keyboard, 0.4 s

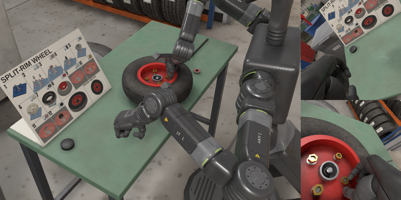R 85 858 1136, 0 100 0, -22 0 97, 8, tips 15 31 124, 16 64 126, 6 44 74, -10 40 66, -21 39 60. L -66 771 698, 0 100 0, 92 0 -39, 9, tips 18 -30 106, 18 -65 108, 6 -43 74, -10 -40 66, -21 -39 59. Base. Camera 940, 0 66 75, 100 0 0

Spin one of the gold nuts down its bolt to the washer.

R> a16 w7 x1 index 0 1 0 L> d1
